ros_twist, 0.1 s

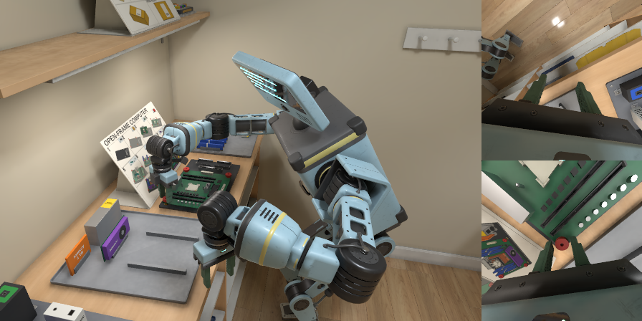R 624 -41 46, 0 0 -100, -62 78 0, 34. L 459 411 112, 1 0 -100, 89 46 1, 58. Base. Camera 492 1002 786, -12 -86 -50, -99 13 2

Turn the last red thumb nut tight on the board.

right_twist: {linear: {x: -0.003, y: -0.002, z: -0.003}, angular: {x: -0.01, y: 0.00, z: 2.09}}
right_gripper: {position: 0.034}
left_twist: {linear: {x: 0.000, y: 0.000, z: 0.000}, angular: {x: 0.00, y: 0.00, z: 0.00}}
left_gripper: {position: 0.058}
cmd_vel: {linear: {x: 0.000, y: 0.000}, angular: {z: 0.00}}
